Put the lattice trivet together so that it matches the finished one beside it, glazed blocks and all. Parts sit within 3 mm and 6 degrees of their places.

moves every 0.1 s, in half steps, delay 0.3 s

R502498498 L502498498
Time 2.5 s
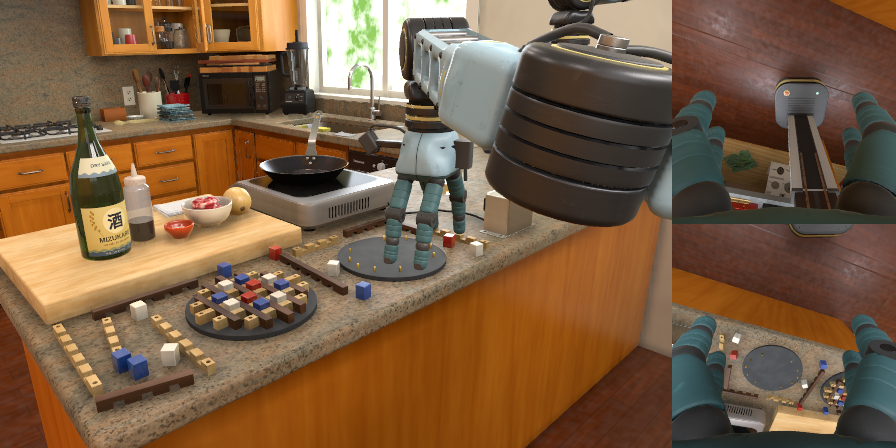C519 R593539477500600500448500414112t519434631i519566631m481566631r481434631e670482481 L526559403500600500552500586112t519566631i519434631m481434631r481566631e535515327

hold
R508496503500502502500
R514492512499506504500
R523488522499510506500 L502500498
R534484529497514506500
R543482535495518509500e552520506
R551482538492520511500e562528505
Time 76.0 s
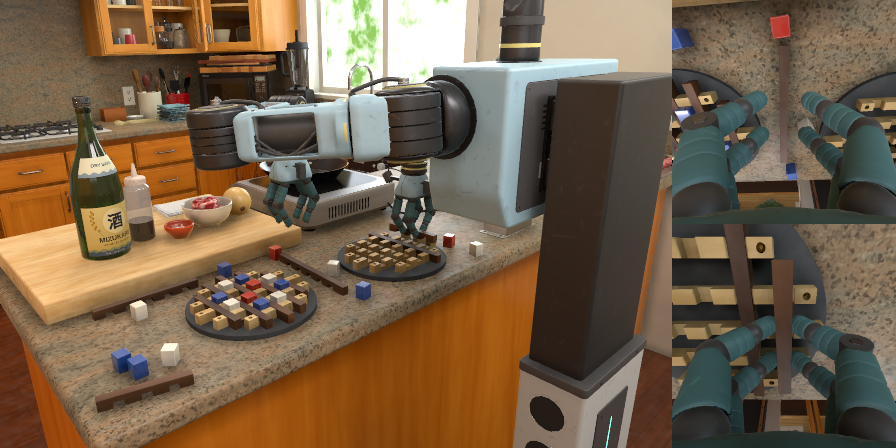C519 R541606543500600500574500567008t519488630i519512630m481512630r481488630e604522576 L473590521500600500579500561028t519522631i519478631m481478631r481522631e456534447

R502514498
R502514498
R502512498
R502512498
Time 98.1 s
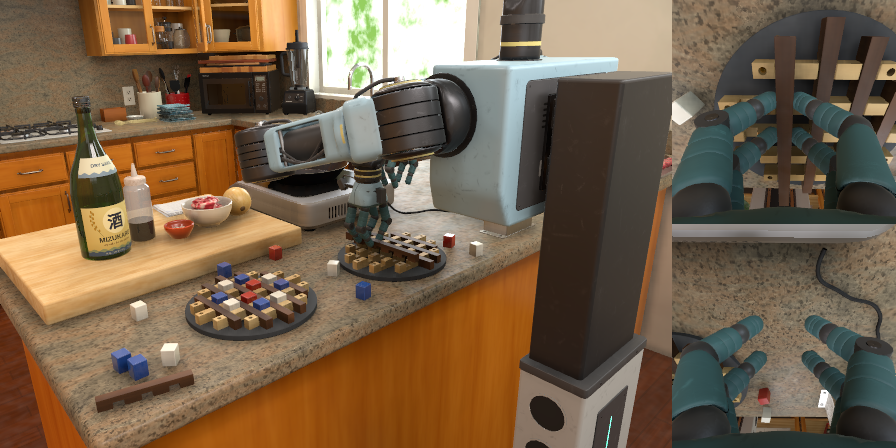C519 R538590597500600499575500567034t519475631i519525631m481525631r481475631e610520577 L514607531500600500574500567008t519513630i519488630m481488631r481513630e468546470

L501514496
L501514496t500487494i500520490m500520490r500480490
L500514498
L500514498
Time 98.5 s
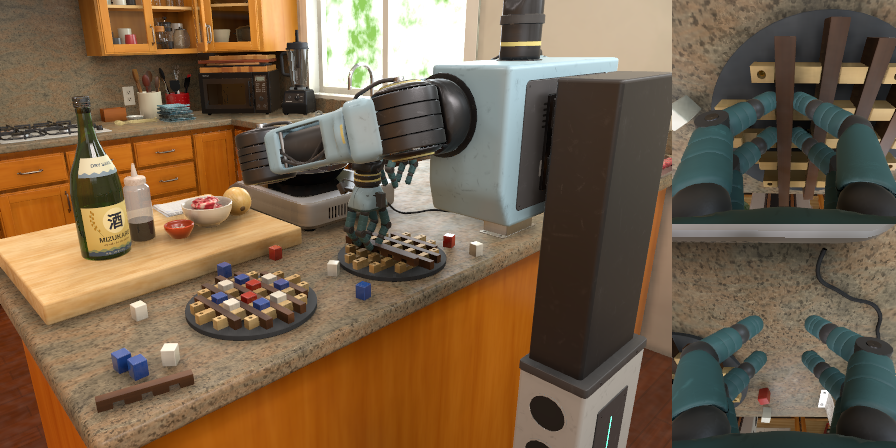C519 R538590597500600499575500567034t519475631i519525631m481525631r481475631e610520577 L514609531500600500574500567008t519513630i519488630m481488630r481513630e469546470

L500510498
L500506498i500521489m500521489
hold
hold
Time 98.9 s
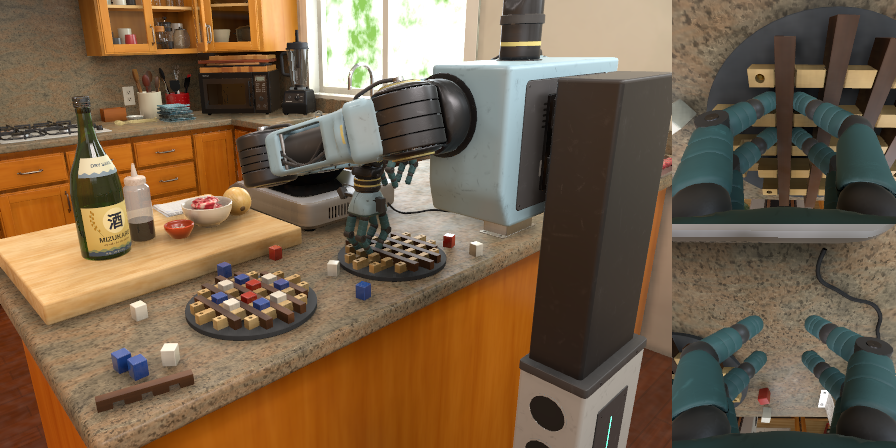C519 R538590597500600499575500567034t519475631i519525631m481525631r481475631e610520577 L514612531500600500574500567008t519512630i519488630m481488631r481513630e469548470

Lr500479489
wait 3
L499500496
hold
hold
L499500496
hold
hold
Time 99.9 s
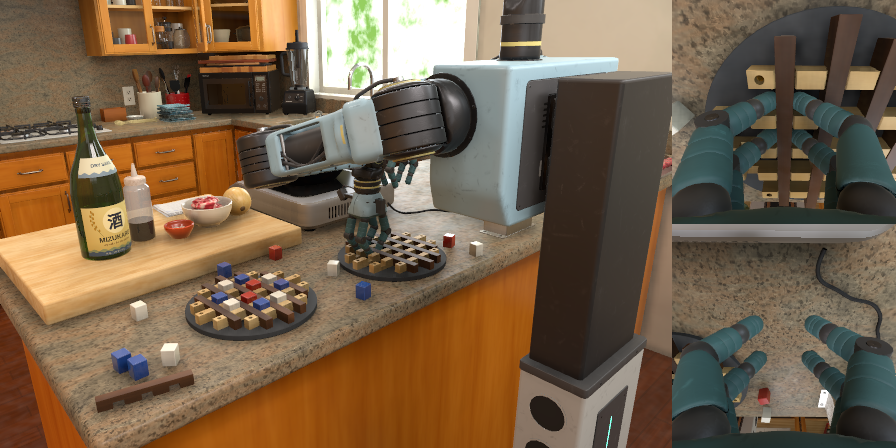C519 R538590597500600499575500567034t519475631i519525631m481525631r481475631e610520577 L514612531500600500574500567008t519513630i519488630m481488630r481513630e469548470

L499498496t500488495i500519491m500519491r500482491
L499496496t500495498i500508497m500508497r500492497
L501494496t500501500i500499500m500499500r500501500
L500490498t500503500i500497500m500497500r500503500
L500476498i500497500m500497500
L497460493
L487440478502494500500
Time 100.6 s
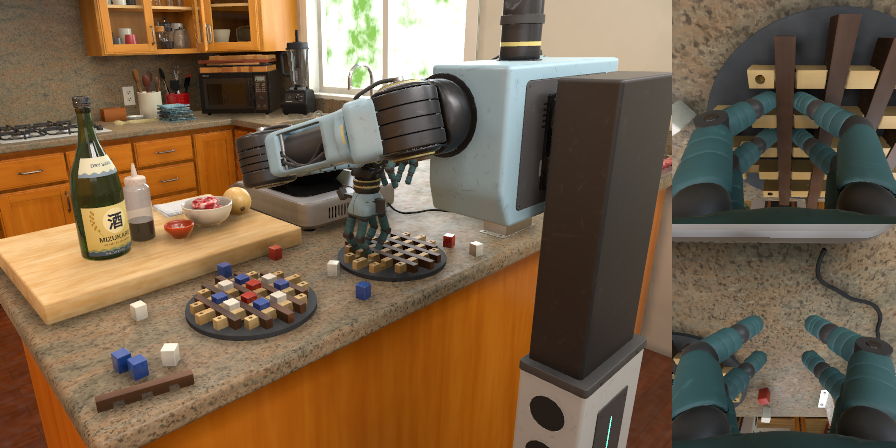C519 R538590597500600499575500567034t519475631i519525631m481525631r481475631e610520577 L514612531500600500574500567011t519514630i519487631m481487631r481514631e469548470

L470428455500488500500t500501500i500498500m500497500r500501500
L445436423500476500500i500498500
L425454392498468500500t500502501i500498500r500502501
L412468374498462500500
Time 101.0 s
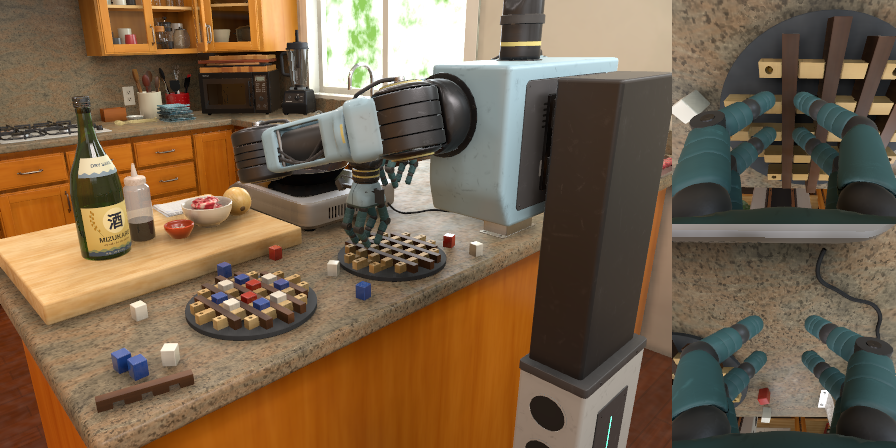C519 R538590597500600499575500567034t519475631i519525631m481525631r481475631e610520577 L513605529500600500573500568015t519516630i519485631m481485631r481516630e467545469

L409476365498460500500i500499500
L407480363498460500500
L407482363498460502500
L409484365498460502500
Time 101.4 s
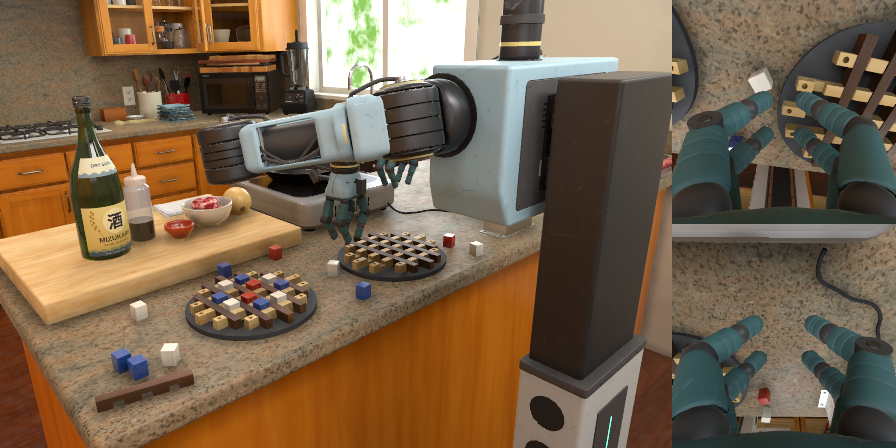C519 R538590597500600499575500567034t519475631i519525631m481525631r481475631e610520577 L500596512500600501559499581019t519518631i519483631m481482631r481518631e458541451

L409488365498458500500
L409494365498458500500
L407498363496458499500
L407504363496460501500
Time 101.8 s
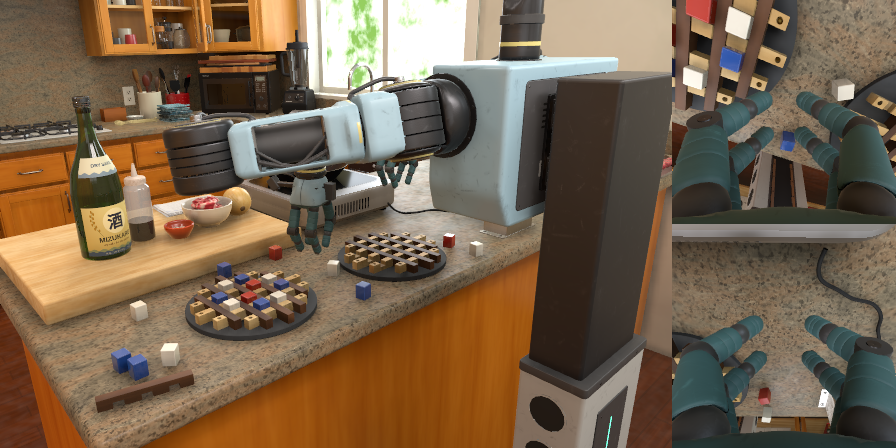C519 R537590597501600499575500567034t519475631i519525631m481525631r481475631e610520577 L484593489500600501538499592019t519518631i519482631m481482631r481518631e456536420

L407508365498460502500e588462386
L409514365498460502500e592466400
L409518365498460500500e584474423
L409522365498460500500e573480442
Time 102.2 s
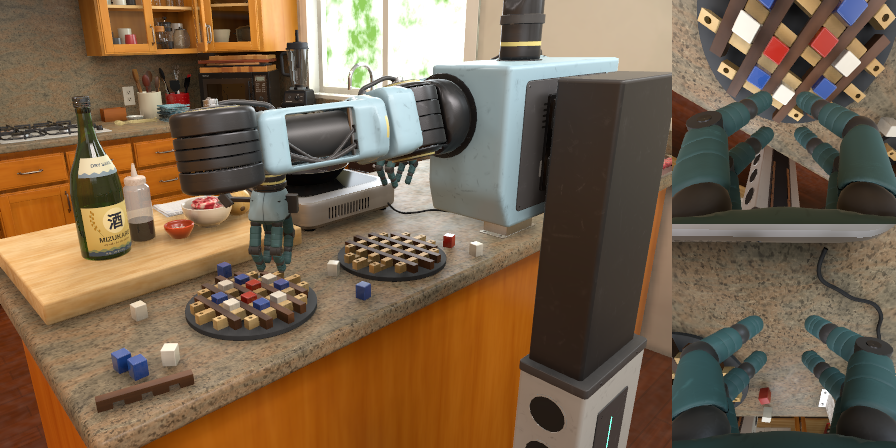C519 R537590596501600499575500567034t519475631i519525631m481525631r481475631e610520577 L467593466500600501514499599019t519518631i519482631m481482631r481518631e467529392

L409526365498460502500e563484455
L409528365498458502500
L409530365498460502500
L409530365498460502500
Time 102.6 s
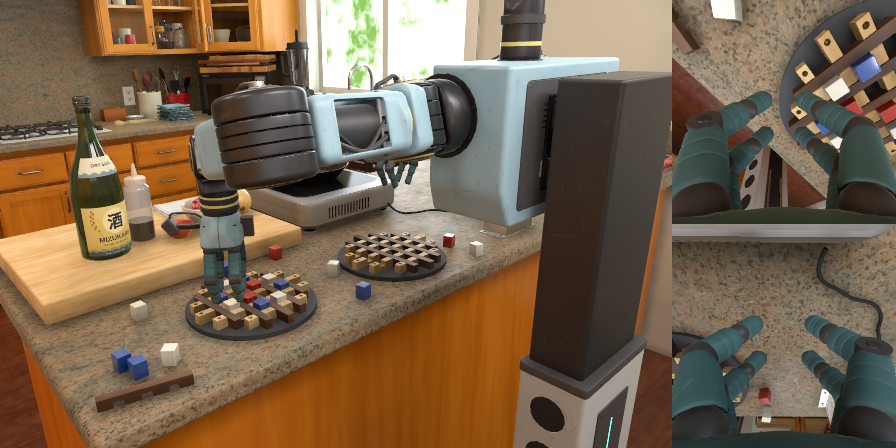C519 R537590596500600499575500567034t519475631i519525631m481525631r481475631e610520577 L451596443501600500490500600019t519518631i519482631m481482631r481518631e482524377

L412532370498462502500e505504497
L428536388498466502500
L448540417500474502500
L471530449
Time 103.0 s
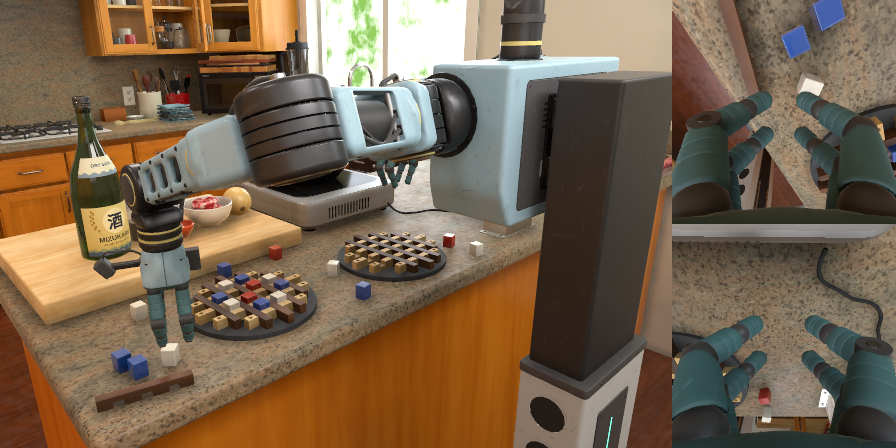C519 R537590596501600499575500567034t519475631i519525631m481525631r481475631e610520577 L435602421501600500467500594019t519518631i519482631m481482631r481518631e489522373

L487516476497494504500
hold
hold
hold
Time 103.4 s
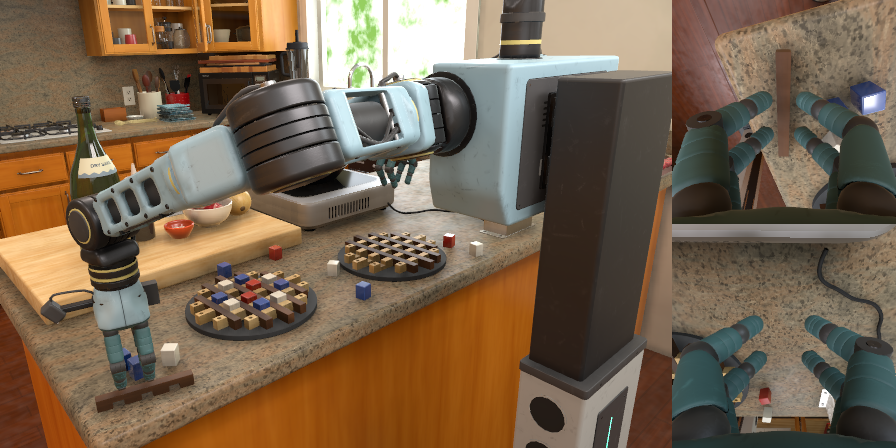C519 R537590596501600500575500567034t519475631i519525631m481525631r481475631e610519577 L426608407501600501454500589019t519518631i519482631m481482631r481518631e487523373

hold
hold
L504498501
hold
hold
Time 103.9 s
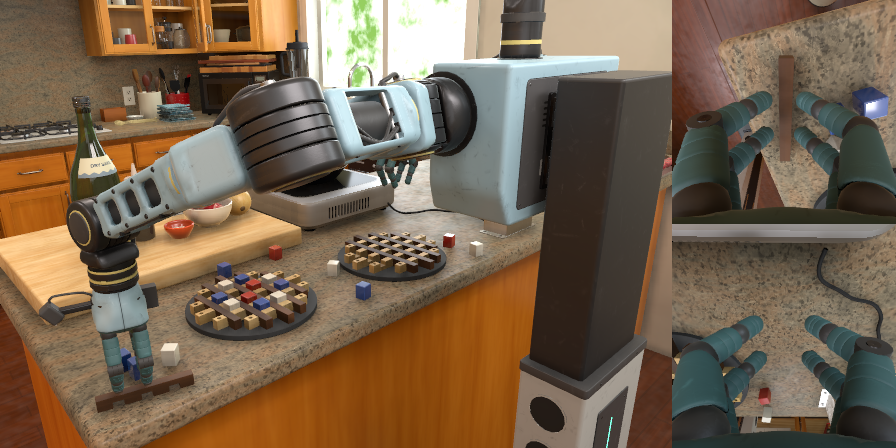C519 R537590596501600500575500567034t519475631i519525631m481525631r481475631e610519577 L425608407500600500454500589019t519518631i519482631m481482631r481518631e487523373

L504498501
L504498501
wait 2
L513508508
L524516514502500500500
L524522514
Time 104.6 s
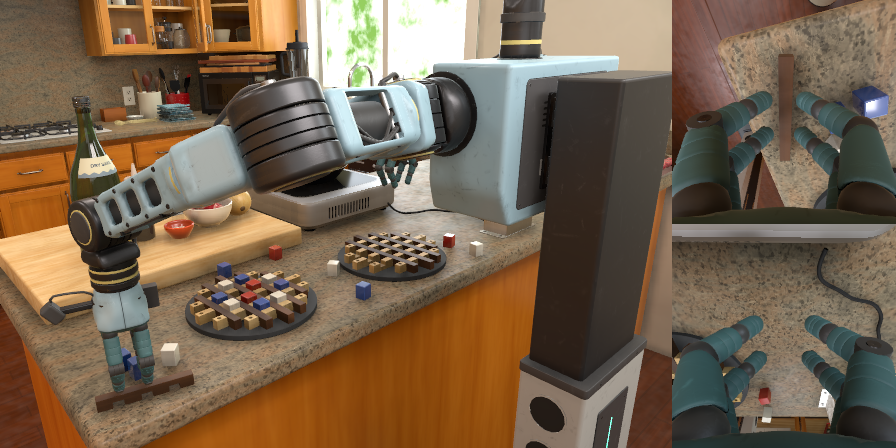C519 R537590596501600500575500567034t519475631i519525631m481525631r481475631e610519577 L426608407500600500454500589019t519518631i519482631m481482631r481518631e487523373

L519522509
L509522505
L506522501
hold
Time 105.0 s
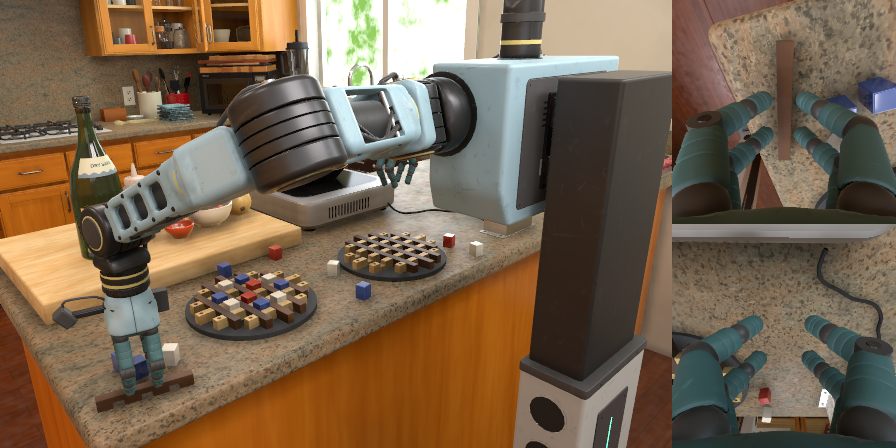C519 R537590596501600500575500567034t519475631i519525631m481525631r481475631e610519577 L428611409500600500454500589019t519518631i519482631m481482631r481518631e488523373

hold
hold
hold
hold
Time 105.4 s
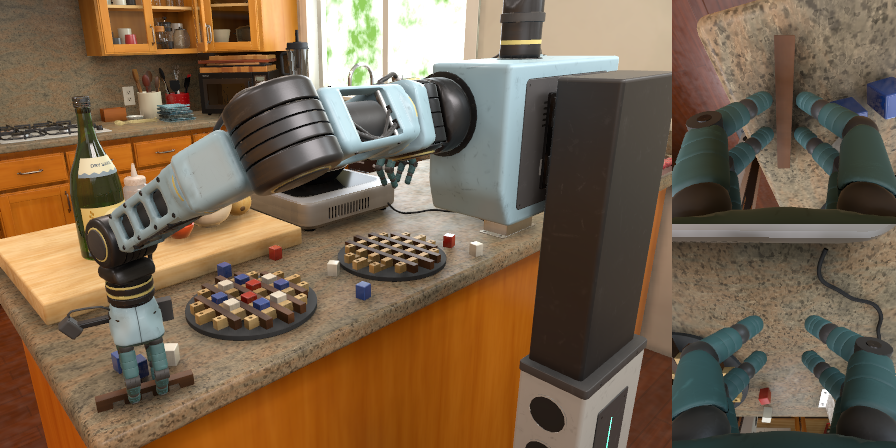C519 R537590596501600500575500567034t519475631i519525631m481525631r481475631e610519577 L429615409500600500454500589019t519518631i519482631m481482631r481518631e487523374

Lt500495500i500505500m500504500r500494500
hold
Lt500495500m500504500
Lt500497499i500503499m500503499r500496498
Lt500492496i500512495m500512495r500488494
Lt500487494i500520490m500520491r500480490
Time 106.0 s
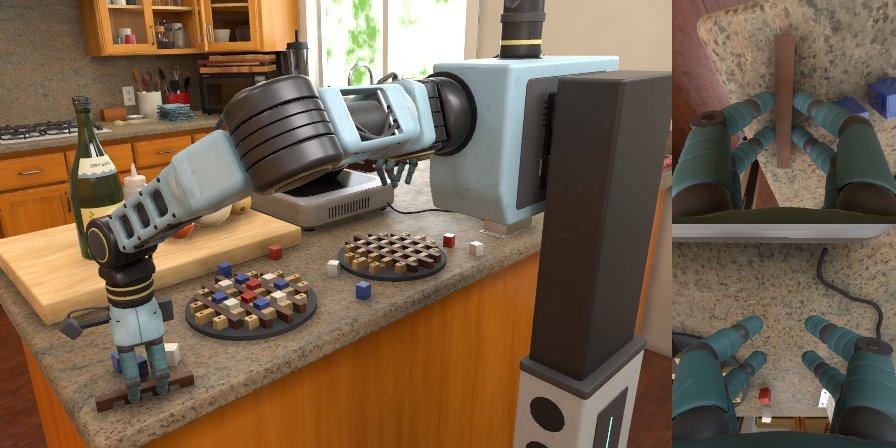C519 R537590596501600500575500567034t519475631i519525631m481525631r481475631e610519577 L429615409500600500454500589012t519514631i519486631m481485631r481514631e487523374

L502498500
L502488500t500488494i500522489m500521489r500480490
L504474503t500487494m500521489r500479489
L515448518500506500500
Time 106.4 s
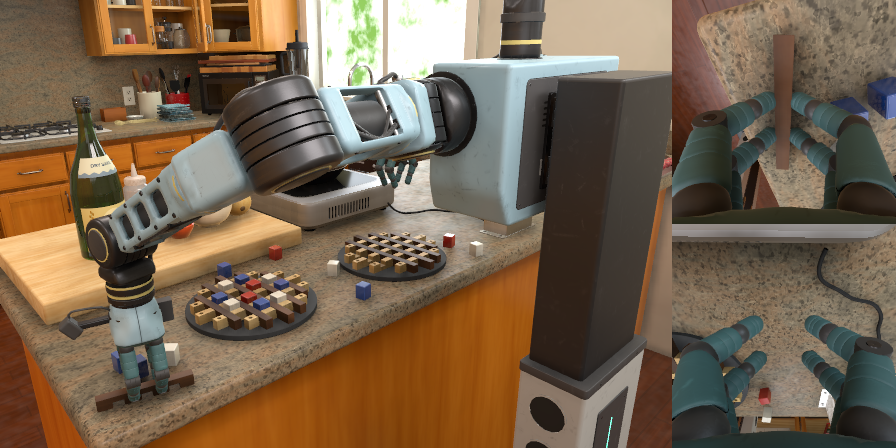C519 R537590596501600500575500567034t519475631i519525631m481525631r481475631e610519577 L429615409500600500454500589009t519512630i519487630m481487630r481512630e487523374

L533428539500512500500i500522489e524494487
L558430571500524500500e522496489
L580444599500534500500e508498497
L594458617500542498500e493500503
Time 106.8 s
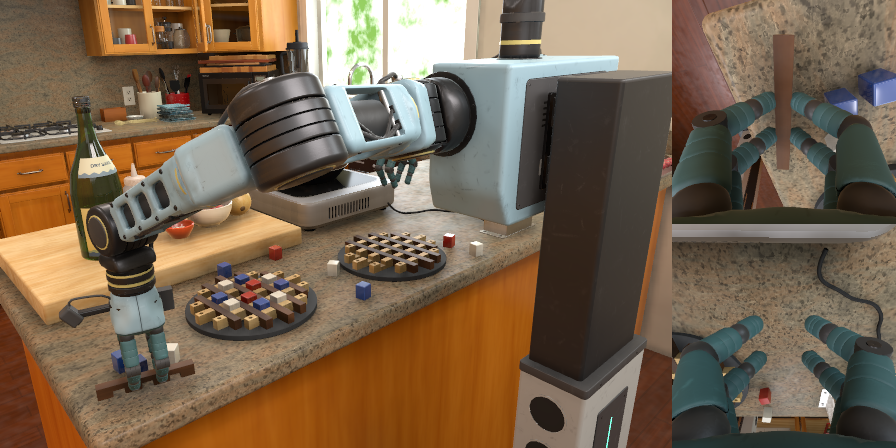C519 R537590596501600500575500567034t519475631i519525631m481525631r481475631e610519577 L430609411500600500455500589008t519512630i519487630m481487630r481512630e488522373

L599466626500544498500e476504513
L599468626500544498500e460510522
L601472626500544498500e445516532
L603478626502544498500e430522548
